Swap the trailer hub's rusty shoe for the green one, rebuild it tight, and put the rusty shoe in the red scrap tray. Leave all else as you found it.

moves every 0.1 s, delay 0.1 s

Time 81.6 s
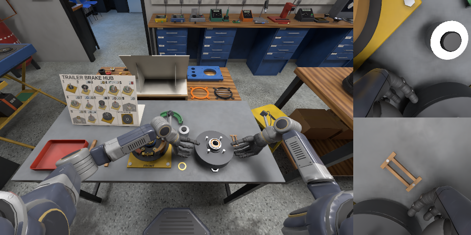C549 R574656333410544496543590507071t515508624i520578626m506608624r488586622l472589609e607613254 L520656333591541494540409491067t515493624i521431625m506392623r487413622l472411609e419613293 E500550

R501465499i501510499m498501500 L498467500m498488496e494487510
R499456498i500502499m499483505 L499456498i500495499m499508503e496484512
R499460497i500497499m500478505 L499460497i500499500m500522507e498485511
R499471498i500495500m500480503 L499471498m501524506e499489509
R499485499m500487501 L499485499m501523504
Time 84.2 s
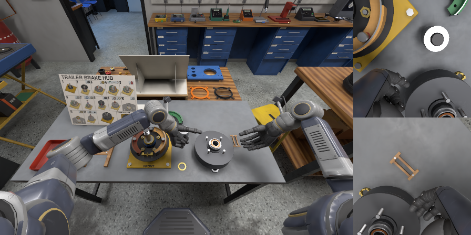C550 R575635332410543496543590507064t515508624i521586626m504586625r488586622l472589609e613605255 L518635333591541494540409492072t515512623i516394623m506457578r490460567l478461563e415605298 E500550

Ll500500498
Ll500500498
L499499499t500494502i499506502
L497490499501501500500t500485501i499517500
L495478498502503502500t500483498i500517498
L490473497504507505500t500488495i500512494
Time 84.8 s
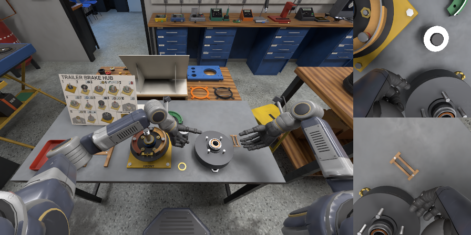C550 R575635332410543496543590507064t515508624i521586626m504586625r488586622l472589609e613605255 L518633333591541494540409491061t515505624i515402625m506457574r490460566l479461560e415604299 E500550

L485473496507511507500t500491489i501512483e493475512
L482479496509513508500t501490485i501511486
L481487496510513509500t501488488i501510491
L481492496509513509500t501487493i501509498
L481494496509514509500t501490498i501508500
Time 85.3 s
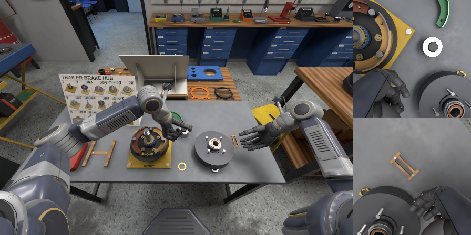C550 R575635332410543496543590507064t515508624i521586626m504586625r488586622l472589609e613605255 L510622331582555483549418470029t516484609i516424608m506457574r490460566l479461560e412593304 E500550

L481496495509514509500t501491499
L481497495509513509500t500497500i500501499
L482497495510513509500t500498498i501508496m500500498r500499498l500499498e492483501
L482497495510513509500t500503500i500503500m500499500r500499500l500500499
L482497495509513509500t501498500
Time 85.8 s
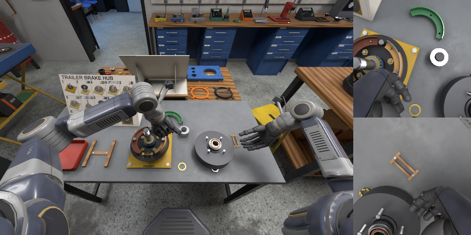C550 R575635332410543496543590507064t515508624i521586626m504586625r488586622l472589609e613605255 L498620328563573475550437441012t517473606i518436606m506457573r490460565l479461559e405583304 E500550

L482497495509514510500t501493498i501505499m500500499r499500500
L482498494509514510500t500499500i500499500m500500501r500500501
L482498494509513509500t500500501m500500501
L482497494509513509500i499497501
L482497494509513509500e490484495
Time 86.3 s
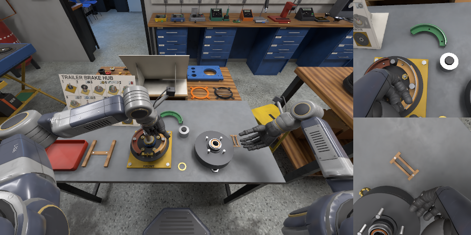C550 R575635332410543496543590507064t515508624i521586626m504586625r488586622l472589609e613605255 L488620326544586475542456421010t517471606i518436607m506456574r490460566l479461559e401578303 E500550

L482497494509513509500
L482498494509513509500
L481498495509513509500
L480499495509514509500
L479501496509514509500
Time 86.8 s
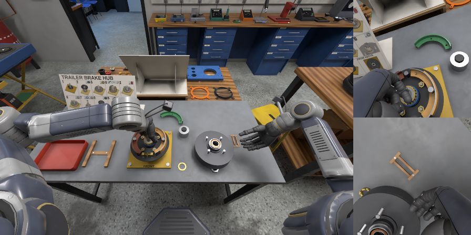C550 R575635332410543496543590507064t515508624i521586626m504586625r488586622l472589609e613605255 L477619324522596483526477406010t517471607i518435607m506456574r490459566l479461559e395571298 E500550

L476502498509513509500e482488481
L471506504509513509500e479490474
L466511510509512508500e475495465
L463516517506508505500e476499462
L462522524503504503500e482503467
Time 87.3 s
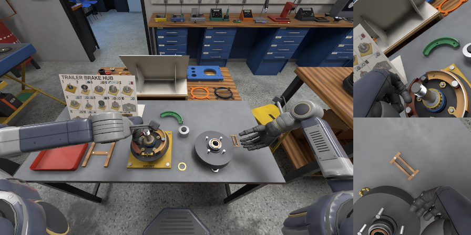C549 R575635332410543496543590507064t515508624i521586626m504586625r488586622l472589609e613605255 L462622326503600497503497400010t517471607i518435607m506456574r490459566l479461559e383566285 E500550

L467529526e488510476
L475535523e496517487
L487535514e500520495
L499530505e503521501
L503518500501500500500e503515502
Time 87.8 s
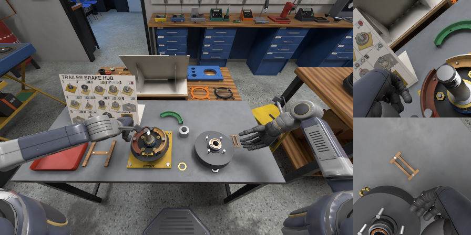C550 R575635332410544496543590507064t515508624i521586626m504586625r488586622l472589609e613605255 L447641339500600499499499400011t517471607i518435607m506456574r490459566l479461559e379575274 E500550

L502506498e501505501
hold
hold
hold
hold
hold
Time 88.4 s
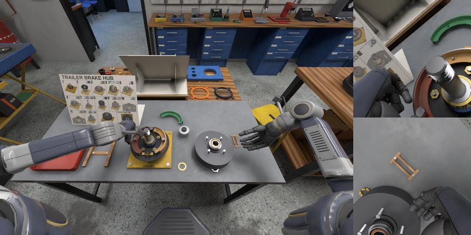C549 R575635332410543496543590507064t515508624i521586626m504586625r488586622l472589609e613605255 L448644339500600500499500400011t517471607i518435607m506456574r490459566l479461559e379576274 E500550

L501499500
hold
hold
hold
L500506498
L500512498
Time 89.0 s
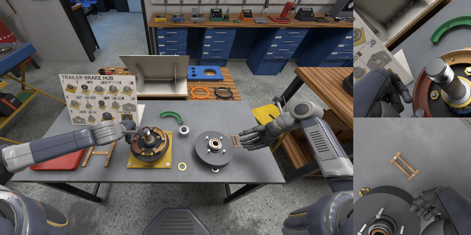C549 R575635332410543496543590507064t515508624i521586626m504586625r488586622l472589609e613605255 L448644339500600500499500400011t517471607i518435607m506456574r490459566l479461559e379576275 E500550

L500512499
L499509499
L500505498
hold
hold
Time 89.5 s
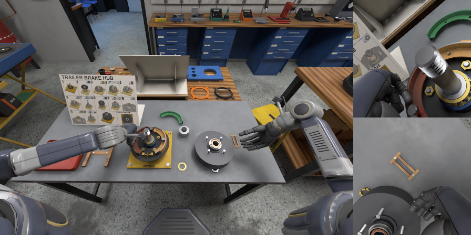C549 R575635332410543496543590507064t515508624i521586626m504586625r488586622l472589609e613605255 L448649339500600500499500400011t517471607i518435607m506456574r490459566l479461559e380580274 E500550

Lt500495499i500504500
hold
Li501505500
Lt500502500i501505500
Li500501500
Lt501494497i501506496m500500498r500500498l500499499
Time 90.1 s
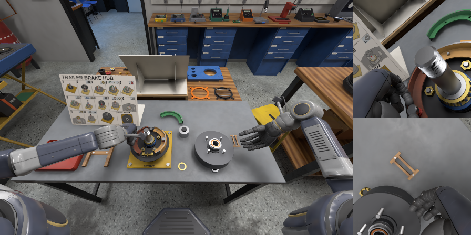C549 R575635332410543496543590507064t515508624i521586626m504586625r488586622l472589609e613605255 L448649339500600500499500400006t517469606i518440608m506456574r490459566l479461559e380580274 E500550

Lt502485493i503513492m500500497r500500497l501499498
Lt502481490i503516489m500500497l501499497
L500500499i502517489m500500497r500500497
Lt501480489i500519488m500500497r500500497l500500498
Lm500500497l500500498
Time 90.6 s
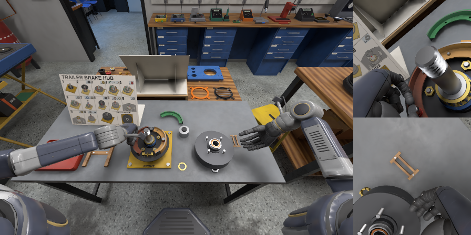C549 R575635332410543496543590507064t515508624i521586626m504586625r488586622l472589609e613605255 L448649339500600500499500400004t517467606i520440608m506456570r491459563l479460556e380580274 E500550

L498499499m500500497r499500497l500500498
L498497499m500500497l500499498
L498496500m500500497r500500497l500499498
L498495499
L499493499m500500497r500499498l500499498
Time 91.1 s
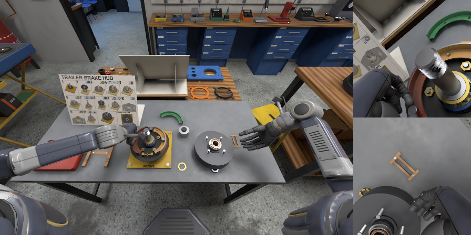C550 R575635332410543496543590507064t515508624i521586626m504586625r488586622l472589609e613605254 L448648339500600500499500400004t517467607i518440609m506456565r490460558l478459553e380579274 E500550

L499492499
L499495499
L499496500m500499499r500499499
L500496500
L500497499
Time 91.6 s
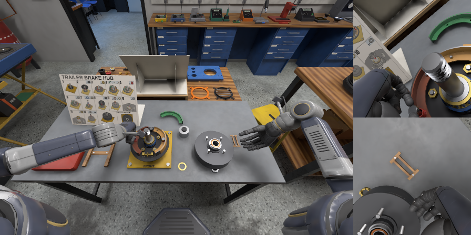C549 R575635332410543496543590507064t515508624i521586626m504586625r488586622l472589609e613605255 L448646339500600500499500400004t518467607i518440609m506455563r490458557l478458551e380578274 E500550

L500498499r500499499
hold
hold
hold
L500495499t502484490i503515489e499496501
L500491498t502487492i503513492e499492502
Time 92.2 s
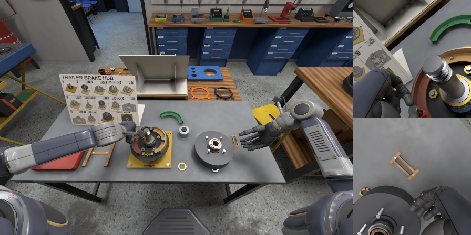C549 R575635332410543496543590507064t515508624i521586626m504586625r488586622l472589609e613605255 L448645339500600500499500400004t518467607i518441609m506455563r490457556l478458551e380578274 E500550

L500493498t501490494i502511493e499494501
Lt500491495i499509494e500498501
Lt501492496
Lt502493496i500507496
L499500498t501494496i501506496
